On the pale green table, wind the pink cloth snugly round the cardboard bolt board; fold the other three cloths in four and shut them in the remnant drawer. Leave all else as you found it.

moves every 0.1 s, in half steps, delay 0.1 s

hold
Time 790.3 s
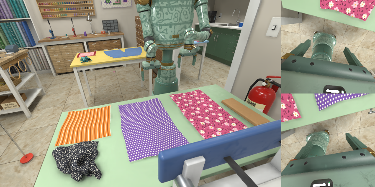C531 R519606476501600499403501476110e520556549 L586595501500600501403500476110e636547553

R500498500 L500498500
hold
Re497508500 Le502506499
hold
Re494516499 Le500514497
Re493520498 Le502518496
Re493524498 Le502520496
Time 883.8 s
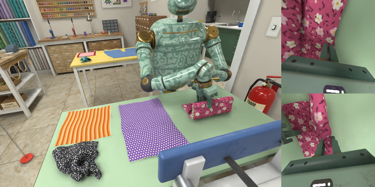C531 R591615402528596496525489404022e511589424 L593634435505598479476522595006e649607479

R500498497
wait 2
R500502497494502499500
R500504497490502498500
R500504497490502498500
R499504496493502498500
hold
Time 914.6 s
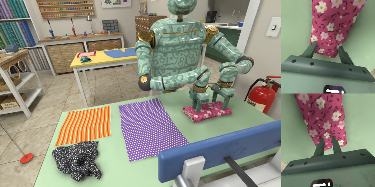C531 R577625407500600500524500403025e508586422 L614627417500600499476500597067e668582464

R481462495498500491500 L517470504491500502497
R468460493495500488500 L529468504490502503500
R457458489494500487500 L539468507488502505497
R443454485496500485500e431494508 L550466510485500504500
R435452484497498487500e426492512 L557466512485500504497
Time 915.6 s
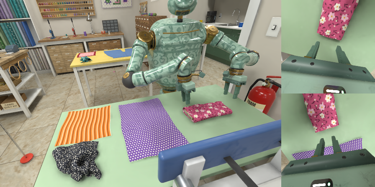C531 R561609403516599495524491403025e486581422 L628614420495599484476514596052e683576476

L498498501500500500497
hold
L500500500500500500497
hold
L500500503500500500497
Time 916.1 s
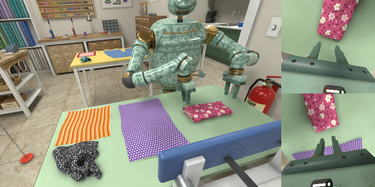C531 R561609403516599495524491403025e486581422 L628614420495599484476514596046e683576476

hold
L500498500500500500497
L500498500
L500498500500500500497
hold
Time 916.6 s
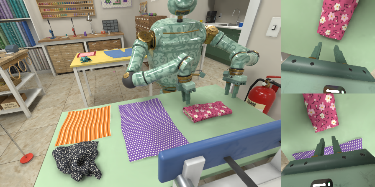C531 R561609403516599495524491403025e486581422 L628614420495599484476514596037e683576476

L498500501500500500497
hold
L500500500500500500497
L500498500
L500498503500500500497
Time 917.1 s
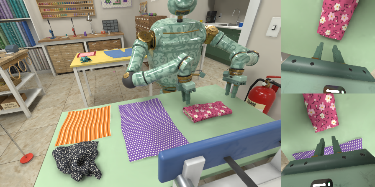C531 R561609403516599495524491403025e486581422 L628614420495599484476514596031e683576476

hold
R508506501500500503500 L492504496502500499497
R534524500502500506500 L470516483506500498500
R557540500503502510500 L453528474510500497500e450516453
R562544500503502513500 L453532474513500497500e445516452
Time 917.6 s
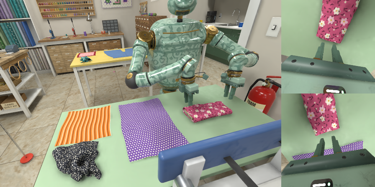C531 R566612403512599496524493403025e490581421 L624617417496599488476511596025e681577473

R554540502503500513500 L458528480513498497500e450510458
R539536504503500513500 L467524486512498495500
R528532503503500510500 L477524491510500497500
R516526500502500506500 L487522497506500498500
R508522504 L494520499
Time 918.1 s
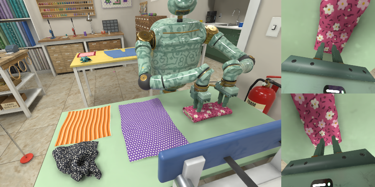C531 R578623403501600500524500403025e508584420 L615625413500600500476500597025e668579462

R504520505 L497518500
R503518503 L497516500
R503516500 L497514500500500500500
R503510500 L498512501
Re502510506
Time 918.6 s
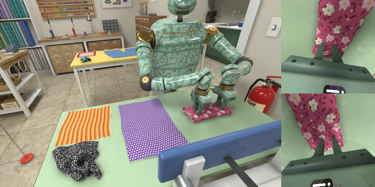C531 R579628403500600500524500403025e510587422 L614629413500600500476500597025e666582463

R498502501
hold
hold
R498500507 L498504510
R496500514 L496504517
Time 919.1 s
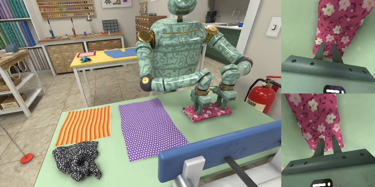C531 R579628404500600500524500403025e510588423 L614629413500600500476500597025e666582463

R496500517 L497504518
R496500517 L497504515
R497500513 L497504513
R498498507 L499502511
R497492505 L500496510
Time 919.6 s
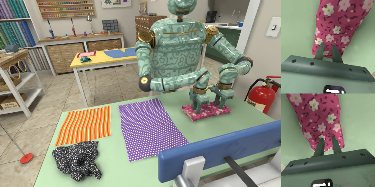C531 R578628407500600500524499403025e508588423 L613629416500600499476501597025e667583464

R497484503 L502488506
R496472501 L505474503
R492464499 L508466504498500501500
R483462496498500494500 L515466506494500502500
R472462492495500488500 L525466505490500503500
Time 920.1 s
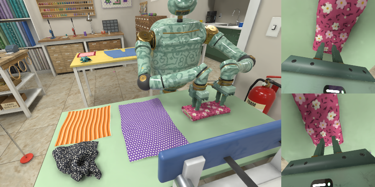C531 R576622407501600499524499403025e506584420 L615624417499600498476501597025e670579463

R458462490497500487500e446496503 L538468508487502503500e535496533
R447460487497500487500e437496508 L547468510487502503500
R433458482495500488500e425490510 L560466513488500505500
R431460482495498488500e425486513 L560468513488500505500
R455474490e454490510 L539480509
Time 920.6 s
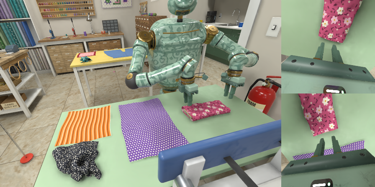C531 R562611403514599495524492403025e490582421 L628615420496599486476512596025e681577473

hold
R499500498 L502500499500500500500
hold
hold
L500498503 B499497500
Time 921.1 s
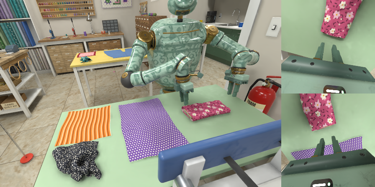C531 R558609402515599495525491403025e484581422 L631613420495599484476514596025e685576478

B496491500
B494484500
R497498503 B491478500
B488473500
B486468500
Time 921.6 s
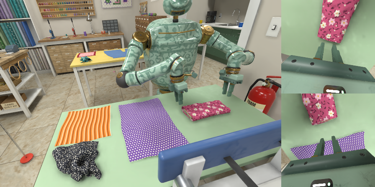C531 R550609403515599495524491403025e477581423 L622613422495599484476514596025e678576479

B485463501
B483459501
B481455500
B480453500
B480452500
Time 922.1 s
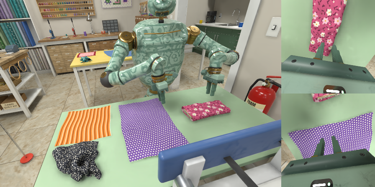C531 R526609407515599495525491403025e455581427 L598613425495599484476514596025e655576482

B479450500
B479451500
B480452500
B481453500
B481455501
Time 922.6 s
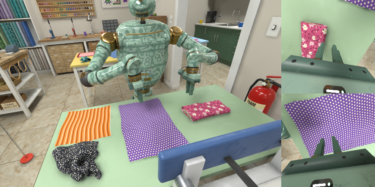C531 R497609412515599495525491404025e425581431 L569613430495599484476514596025e626576487

B483459501
B485463500
B486468500
B488472500
B491478500
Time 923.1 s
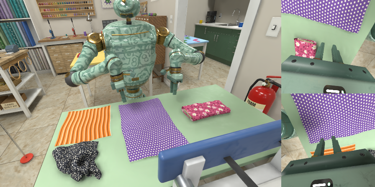C531 R474609415516599495525491404025e402581434 L547613433495599484476514596025e602576490

B494484500
B496490500
hold
hold
hold
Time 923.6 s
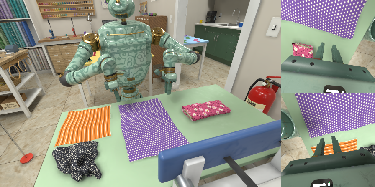C531 R468609416516599495525491404025e394581436 L540613434495599484476514596025e594576492

hold
hold
R508512462502500506516 L491510461506500498515
R516526425505502512500 L483520420512500495500
R517534414504502515500 L481528412516500494500
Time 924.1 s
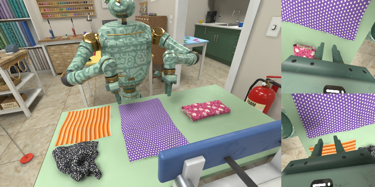C531 R469610410512599496525493403041e396581435 L539615428496599487476511596040e592576488

R514534426504502515500e565504488 L483528423515500496500
R512534443503502513500 L485526437512500495500
R512536451502500512500 L489528446509500495500
R511540457 L492534452
R511542463 L492536460
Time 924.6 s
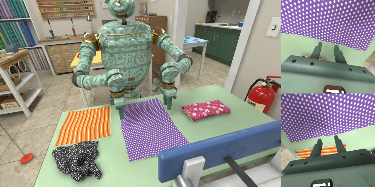C531 R473621392500600501524501403041e413581432 L536623409500600500476500597040e575576471

R510544474 L494538468
R507540481 L495536475
R505526488 L497524487
hold
hold
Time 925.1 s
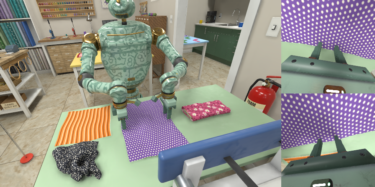C531 R476630386500600500524500403041e420584433 L534632403500600500476500597040e566579468

L500498500500500500500
hold
hold
R500504503 L500502503
R500508503 L501508504
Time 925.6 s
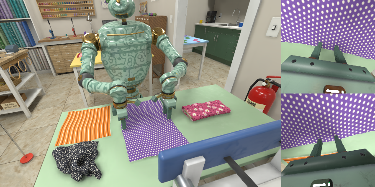C531 R476630386500600500524500403041e420584433 L534632403500600500476500597040e566579468

R498510501 L503510503
R501510502 L501510502
R501510502 L500510503
R498508501 L501508504
R498504501 L500504503
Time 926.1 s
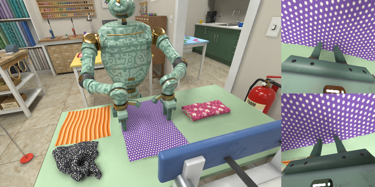C531 R476633386500600500524500403041e421585434 L535635403500600500476500597040e566580469

hold
hold
L501500502
R500500500501500502494 L501500502500500500494
R500502500 L500502500
R500502503500500500494 L500502500500500500494
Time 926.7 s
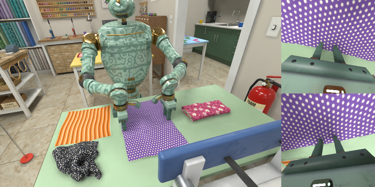C531 R476634386500600500524500403034e421585434 L535635403500600500476500597034e566580469

hold
R500504500500500500494 L500502500500500500494
hold
R498502501500500500494 L500502500500500500494
hold
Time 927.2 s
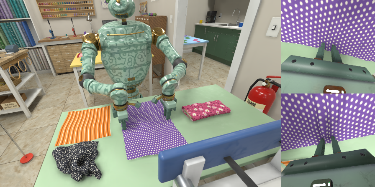C531 R476634387500600500524500403016e421585434 L535635403500600500476500597016e565580469

R500502500500500500494 L500502500499500498494
hold
R498502501500500500497 L501502502500500500497
hold
R500502500501500502497 L501502502500500500497
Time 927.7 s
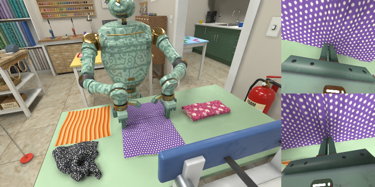C531 R476634387500600500524499403005e420585434 L535635403500600500476500597006e566580469

hold
hold
L500502500
hold
R498504501500500500504
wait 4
L502492499
L501484494500502500500
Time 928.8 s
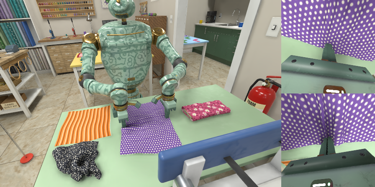C531 R476634387500600500524500403002e421585434 L535635403500600500476500597000e566580469

L498484491500504500500
L498490488500506500500
L499496483500506500500
L498498481500504500500
L497498490
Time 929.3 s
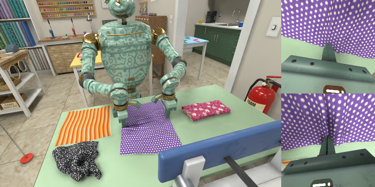C531 R476634387500600500524500403002e421585434 L534632400500600500480500598000e564578467

hold
hold
L500500500500500500540
L500500500500500500540
L500498500500500500540
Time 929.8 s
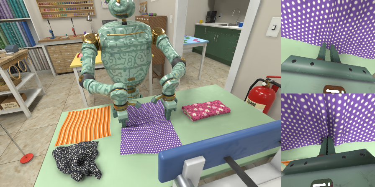C531 R476634387500600500524500403002e421585434 L534632399500600500481500598030e562578466

hold
hold
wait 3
L498506501
L498512501
L498516501
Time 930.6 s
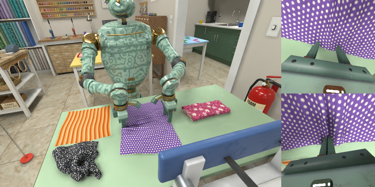C531 R476634387500600500524500403002e421585434 L534633399500600500481500598055e562578466

L497514503
L497508503
hold
hold
L500504500500500500496
hold
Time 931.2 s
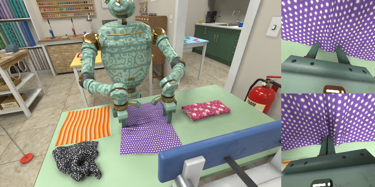C531 R476634387500600500524500403002e421585434 L534635399500600500481500598055e562579466

L500504500499500498496
hold
L501504502500500500496
hold
L501504502500500500496
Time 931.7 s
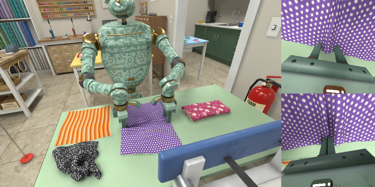C531 R476634387500600500524500403002e421585434 L534635399500600500481500598043e562579466

hold
L500504500500500500496
hold
L501504502499500498496
hold
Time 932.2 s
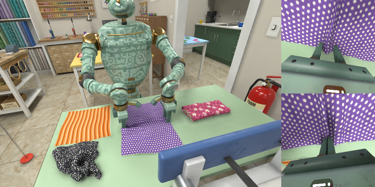C531 R476634387500600500524500403002e421585434 L534635399500600500482499598035e562579466

L501504502500500500496
hold
L500504500500500500496
hold
L500504500500500500496
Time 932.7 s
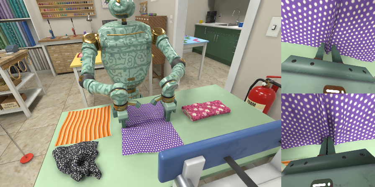C531 R476634387500600500524500403002e421585434 L534635399500600500482500598023e562579466

hold
L501504502499498498496
hold
L501504502500500500496
hold
